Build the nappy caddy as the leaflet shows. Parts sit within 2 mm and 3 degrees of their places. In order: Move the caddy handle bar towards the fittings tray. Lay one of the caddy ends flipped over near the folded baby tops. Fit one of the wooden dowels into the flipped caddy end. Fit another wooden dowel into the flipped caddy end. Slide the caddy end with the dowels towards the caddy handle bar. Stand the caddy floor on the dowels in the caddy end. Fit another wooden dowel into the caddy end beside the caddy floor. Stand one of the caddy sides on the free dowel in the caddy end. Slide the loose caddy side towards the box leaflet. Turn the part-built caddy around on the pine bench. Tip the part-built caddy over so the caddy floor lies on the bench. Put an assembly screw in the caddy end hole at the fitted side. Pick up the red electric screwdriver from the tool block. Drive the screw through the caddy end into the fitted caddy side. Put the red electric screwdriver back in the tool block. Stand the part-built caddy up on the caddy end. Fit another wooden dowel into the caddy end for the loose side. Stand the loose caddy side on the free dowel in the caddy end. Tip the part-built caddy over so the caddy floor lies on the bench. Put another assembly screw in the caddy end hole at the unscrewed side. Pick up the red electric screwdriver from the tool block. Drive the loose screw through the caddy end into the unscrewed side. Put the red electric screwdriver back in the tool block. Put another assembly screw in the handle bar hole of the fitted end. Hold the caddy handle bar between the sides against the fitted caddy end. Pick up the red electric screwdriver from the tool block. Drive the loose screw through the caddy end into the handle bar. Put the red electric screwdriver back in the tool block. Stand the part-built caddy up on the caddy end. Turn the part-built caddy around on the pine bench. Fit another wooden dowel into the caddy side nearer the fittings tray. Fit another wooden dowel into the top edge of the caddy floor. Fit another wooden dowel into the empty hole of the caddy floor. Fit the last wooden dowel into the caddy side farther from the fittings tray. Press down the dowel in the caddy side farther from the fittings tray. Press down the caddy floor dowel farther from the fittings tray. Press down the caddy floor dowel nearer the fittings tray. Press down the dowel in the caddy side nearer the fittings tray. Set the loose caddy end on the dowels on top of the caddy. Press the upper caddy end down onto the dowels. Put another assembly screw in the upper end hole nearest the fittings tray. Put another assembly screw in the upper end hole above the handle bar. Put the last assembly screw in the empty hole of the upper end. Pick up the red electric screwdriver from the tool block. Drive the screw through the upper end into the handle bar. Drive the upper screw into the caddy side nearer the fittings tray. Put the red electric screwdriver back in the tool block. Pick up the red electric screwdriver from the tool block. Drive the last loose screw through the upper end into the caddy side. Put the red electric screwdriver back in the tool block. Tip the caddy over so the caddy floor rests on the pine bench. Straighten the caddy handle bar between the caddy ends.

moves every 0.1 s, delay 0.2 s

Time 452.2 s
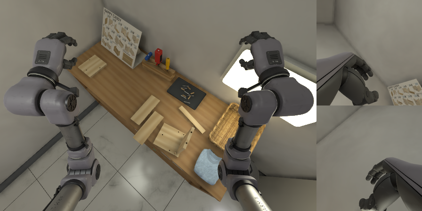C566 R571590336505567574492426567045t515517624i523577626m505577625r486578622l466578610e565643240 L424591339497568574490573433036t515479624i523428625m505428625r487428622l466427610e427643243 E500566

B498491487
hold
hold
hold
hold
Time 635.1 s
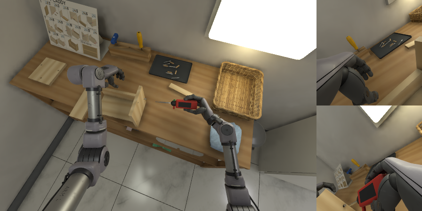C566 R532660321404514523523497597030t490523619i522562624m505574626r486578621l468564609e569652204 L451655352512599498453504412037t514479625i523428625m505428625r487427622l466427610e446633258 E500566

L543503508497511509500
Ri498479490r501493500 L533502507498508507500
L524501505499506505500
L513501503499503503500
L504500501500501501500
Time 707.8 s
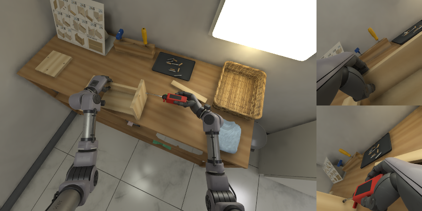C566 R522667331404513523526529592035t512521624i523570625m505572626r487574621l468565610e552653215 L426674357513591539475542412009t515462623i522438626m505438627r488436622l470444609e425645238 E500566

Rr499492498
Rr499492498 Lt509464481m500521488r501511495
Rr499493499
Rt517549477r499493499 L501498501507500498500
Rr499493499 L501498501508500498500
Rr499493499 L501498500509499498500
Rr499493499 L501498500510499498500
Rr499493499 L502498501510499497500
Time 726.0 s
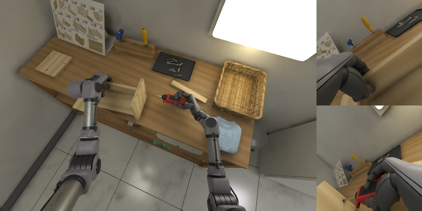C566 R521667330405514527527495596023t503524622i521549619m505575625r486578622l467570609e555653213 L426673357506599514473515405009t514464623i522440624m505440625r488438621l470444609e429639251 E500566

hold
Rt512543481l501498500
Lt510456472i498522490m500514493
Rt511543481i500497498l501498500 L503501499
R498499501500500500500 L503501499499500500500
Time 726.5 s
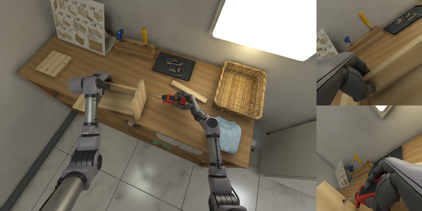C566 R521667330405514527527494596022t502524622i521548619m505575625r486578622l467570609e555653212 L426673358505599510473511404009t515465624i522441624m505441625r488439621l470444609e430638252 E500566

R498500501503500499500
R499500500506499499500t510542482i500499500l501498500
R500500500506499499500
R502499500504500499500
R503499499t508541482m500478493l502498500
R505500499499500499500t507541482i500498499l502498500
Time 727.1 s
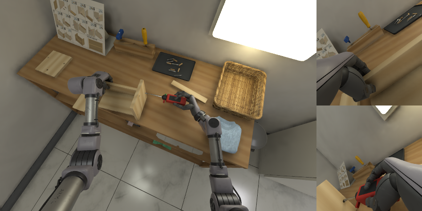C566 R521668330405513528526487596022t503525622i521548618m505575626r486578622l467570609e557653213 L426673357504599510472511404009t515465624i522441624m505441625r488439621l470444609e430638252 E500566

R505500500494500501500l502498500
R505499501488500503500t507541482l502498500
R503499501483500504500t506541482r501492498l502498500
R501498502481500504500i500499499m500477492r501492498l502498500
R500498503481500504500r501492498l502498500
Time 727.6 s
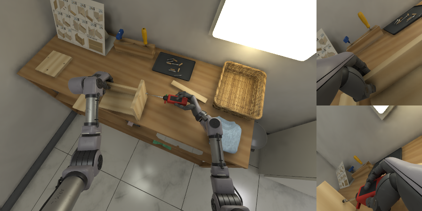C566 R523668330405513527527498596021t502525622i521547618m505575626r486578622l467570609e556653212 L426673357505599510472511405009t515465624i522441624m505441625r488439620l470444609e430638252 E500566

R501498504481501505500i500501500r501492499l503497500
R501499504481501505500t506541483i500501501r501492499l503497500
R500499503481500505500r501492499l503497500
R500499502481500505500r502492499l503497500
R501499503481501505500r502492499l503498500
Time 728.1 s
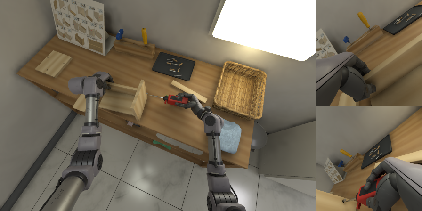C566 R523667331404513523526532591021t501525622i521547618m505575626r486578622l467570609e553653216 L427673357505599510472511405009t515465624i522441624m505441625r488439620l470444609e430638252 E500566

R501500503481501505500r502492499l503498500
R501500503481500505500r502492498l503498500
R501500502481500504500r502491498l503497500
R500500502482500504500r502491498l503497500
R499500503483500504500r502492499l503497500 Lt509455471m500513494
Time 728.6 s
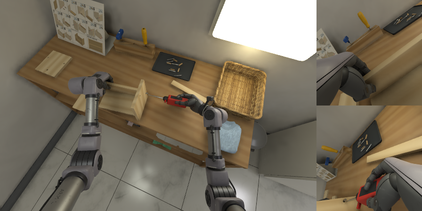C566 R523667332403511519522563575021t500525622i521547618m505575626r486578622l467570609e553651222 L426673357505599510472511405009t515465624i522441624m505441625r488440620l470444609e430638252 E500566

R500500503485500504500r502492499l503497500
R500500502490500503500r502492499l503497500
R500500501494500502500r502492499l503497500
R500500500r502491498l504497500
R500499500499500500500r502491498l504497500
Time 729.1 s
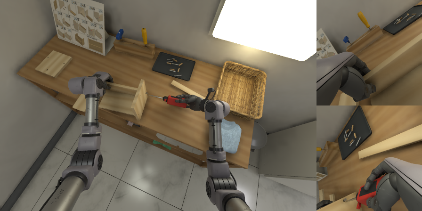C566 R523668333402509517517580557021t500525622i521547618m505575626r486578622l467570609e554650227 L426673357505599510472511404009t515465624i522441624m505441625r488440620l470444609e430639252 E500566

R500499500r502491498l504497500
Rr502492499l504497500
Rr502492499l504497500
Rr502492499l504497500
R500500501r502491499l504497500
R500500503r502491498l504497500
R500501505r502491498l504497500
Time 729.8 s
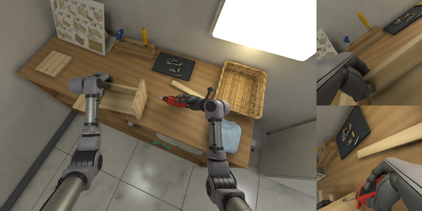C566 R523668332402509517517581555021t500525622i521547618m505575626r486578622l467570609e554650228 L426673357505599510472511404009t515465623i522441624m505441625r488440620l470444609e430638252 E500566

R500501505m500477491r502491498l504497500
R500501504r502492499l504497500
R500500503r502492499l504498500
Rr502492499l504498500
Rr502491498l505498500
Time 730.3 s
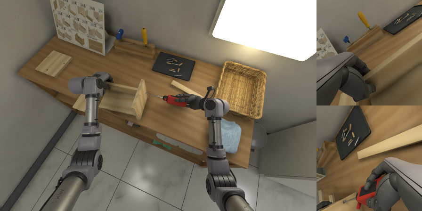C566 R523669334402509517517581556021t500525622i521547618m505575625r486578622l467570609e554649229 L426673357505599510472511404009t515464623i522441624m505441625r488440620l470444609e430638252 E500566

Rt507540483r502491498l505497500
Rr502491498l505497500
Rr502492499l505497500
Rr502492499l505498500
R500498501r502492499l505498500
R500497502r502491499l505498500
R500496503r502491499l505498500
Rr502491499l505498500
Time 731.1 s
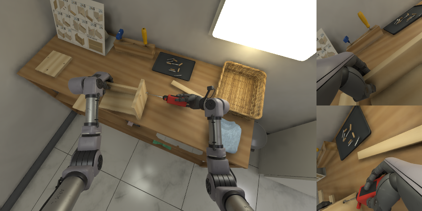C566 R523668335402509517517581556021t500525622i521547618m505575625r486578622l467570609e554649230 L426673357505599510472511404009t515464623i522441624m505441625r488440620l470444609e430638252 E500566

R498498501r502491498l505498500 Li498521491m500512495
R497499501r502491498l505497500
Rr502491498l505498500
Rr502492499l505498500
Rr502492499l505498500
Rr503492499l505498500
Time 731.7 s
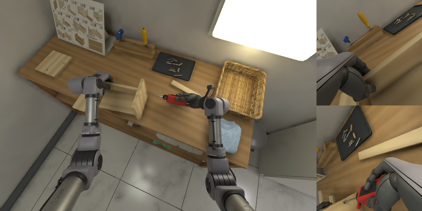C566 R523668335402510517518581555021t500525622i521547618m505575625r486578622l467570609e553649230 L426673357505599510472511404009t515464623i522441625m505441625r488440620l470444609e430638252 E500566

Rr503492499l505498500
Rr503492499l505498500
R497499501r503492499l505498500
Rr503491499l505498500
R497499501499500501500r503491499l505498500
Rr503491499l505498500
R497498501498500501500r503491498l505498500
R496499501498500502500t507541483r503491498l505498500
R497499501498500502500r503491498l505498500
R497500501r503492499l505498500
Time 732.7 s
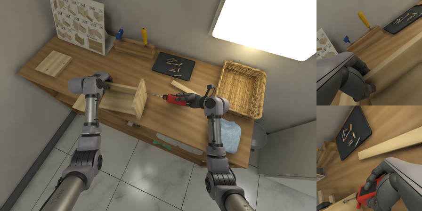C566 R523668335402510517517582554021t500525622i521547618m505575625r486578622l467570609e553649231 L426673357505599510473511404009t515464623i522440625m505441625r488440620l470444609e430638252 E500566

Rr503492499l505498500
R497499501501500500500r503492499l505498500 Lt508455470i498522490
R497498501503500500500r503492499l505498500
R497498501504500500500r503492499l505498500
R496498500505500500500r503492499l505498500
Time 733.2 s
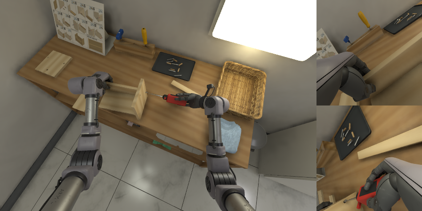C566 R523668335402509517517583554021t500525622i521547618m505575625r486578622l467570609e553649231 L426673357505599510473511404009t515464623i522440625m505441625r488440620l470444609e430638252 E500566

R496498500505500499500r503492499l505498500
R497499500505500499500r503492499l505498500
R497499500r503492499l505498500
Rr503492499l505498500
Rr503492499l505498500
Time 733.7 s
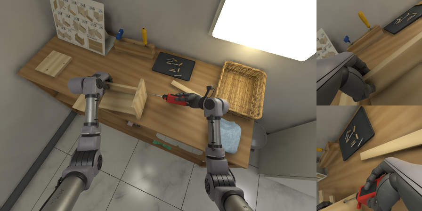C566 R523667335402510517519577560021t500525622i521547618m505575625r486579622l467571609e553649229 L426673357505599510473511404009t514464623i522440625m505440626r488439620l470444609e430638252 E500566

Rr503492499l505498500
Rr503492499l505498500
Rr503492499l505498500
Rr503492499l505498500
Rr503492499l505498500
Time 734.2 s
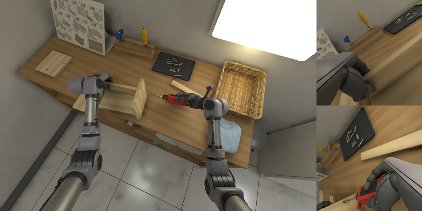C566 R523667335402510517519577561021t500525622i521547618m505575625r486579622l467571609e553649229 L426673357505599510473511404009t514464623i522440625m505440626r488439620l470444609e430638252 E500566

Rr503492499l505498500
Rr503492499l505498500
Rr503492499l505498500
Rr503492499l505498500
Rr503492499l505498500
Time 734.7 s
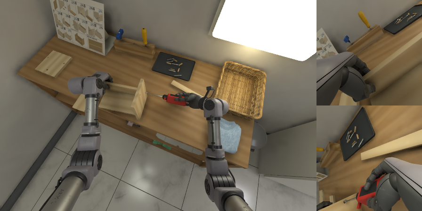C566 R523667335402510517519577561021t500525622i521547618m505575625r486579622l467571609e553649229 L426673357505599510473511404009t514464623i522440625m505440626r488439620l470444609e430638252 E500566

Rr503492499l505498500
Rr503492499l506498500
Rr503492499l506498500
Rr503492499l506498500
Rr503492499l506498500 Lt510455470
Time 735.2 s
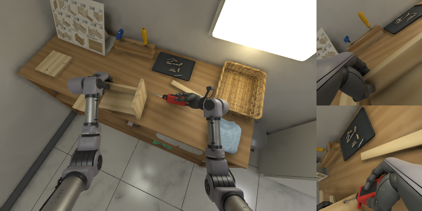C566 R523667335402510517519577561021t500525622i521547618m505575625r486579622l467571609e553649229 L426673357505599510473511404009t514464623i522440625m505440626r488439621l470444609e430638252 E500566

Rr503492499l506498500
Rr503492499l506498500
Rr503492499l506498500
Rr503492499l506498500
Rr503492499l506498500
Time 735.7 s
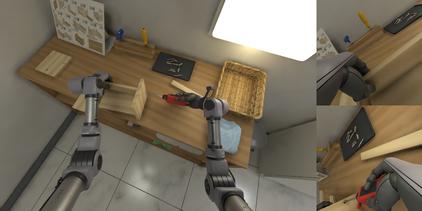C566 R523667335402510517519577561021t500525622i521547618m505575625r486579622l467571609e553649229 L426673357505599510473511404009t515464623i522440625m505440626r488439621l470444609e430638252 E500566

Rr503492499l506498500
Rr503492499l506498500
Rr503492499l506498500
Rr503492499l506498500
Rr503492499l506498500
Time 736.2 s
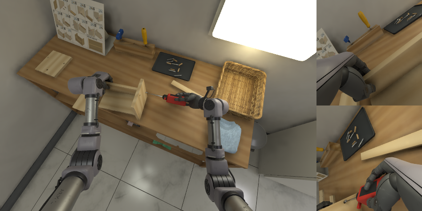C566 R523667335402510517519577561021t500525622i521547618m505575625r486579622l467571609e553649229 L426673357505599510473511404009t515464623i522440625m505440626r488439621l470444609e430638252 E500566

Rr503492499l506498500
Rr503492499l506498500
Rr503492499l506498500
Rr503492499l506498500
Rr503492499l506498500
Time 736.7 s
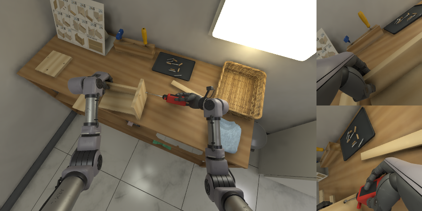C566 R523667335402510517519577561021t500525622i521547618m505575625r486579622l467571609e553649229 L426673357505599510473511404009t515464623i522440625m505440626r488439621l470444609e430638252 E500566

Rr503492499l506498500
Rr503492499l506498500
R498499501r503492499l506498500
R501499500r503492499l506498500
R503498500r503492499l506498500
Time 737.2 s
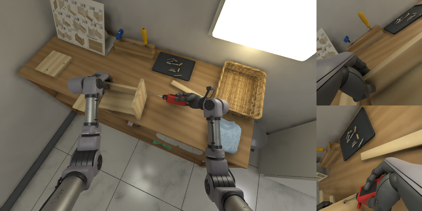C566 R523667335402510517519577561021t500525622i521547618m505575625r486579622l467571609e553649229 L426673357505599510473511404009t515464623i522440625m505440626r488439621l470444609e430638252 E500566

R504498501r503492499l506498500
R503497502r503492499l506498500
Rr503492499l506498500
Rr503492499l506498500
Rr503492499l506498500
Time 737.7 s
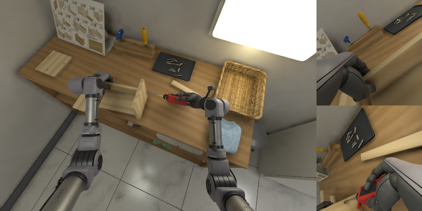C566 R524666335402510517518577561021t500525622i521547618m505575625r486579622l467571609e554649229 L426673357505599510472511404009t515464623i522440625m505440626r488439621l470444609e430638252 E500566

R499499501r503492499l506498500
Rr503491499l506498500
Rr503491499l506498500
R500500500r503491498l506498500
Rr503491498l506498500
Rr503491498l506498500
R500500499r503492499l506498500
R500501499r503492499l507498500
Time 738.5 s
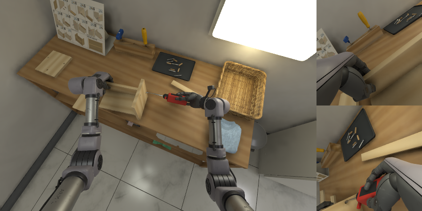C566 R524666336402510517519577561021t500525622i521547618m505575625r486578622l467571609e554649229 L426673357505599510472511404009t515464623i522440625m505440626r488439620l470444609e430638252 E500566

Rr503492499l507498500
Rr503492499l507498500
Rr503492499l507498500 Lt510454469m500512496
Rr503492499l507498500
Rr503492499l507498500
Rr503492499l507498500
Rr503492498l507498500
R499499501r503491498l507498500
R497499501r503492499l507498500
R496499501r503492499l507498500
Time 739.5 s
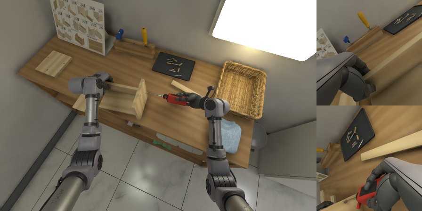C566 R524667335402510518518577561021t500525622i521547618m505575625r486578622l467571609e554649229 L426673357505599510472511404009t515464623i522440625m505440626r488439621l470444609e430639252 E500566

R496500501r503492499l507498500
R496499501r503492499l507498500
R497499501r503492499l507498500
R497499501499500501500m500476491r503491499l508498500
Rr503491499l508498500
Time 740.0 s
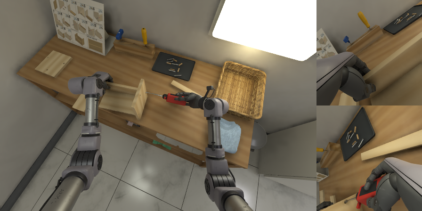C566 R523667335402510517519578560021t501525622i521548618m505576625r486579622l467571609e553649229 L426673357505599510472511404009t515464623i522440625m505440626r488439621l470444609e430638252 E500566

R497499501498500501500r503491498l508498500
Rr503491498l508498500 Lt509454469i498522491m500513494
R497500501r503491498l508498500
Rr503492499l508498500
R497499501502500500500r503492499l508498500
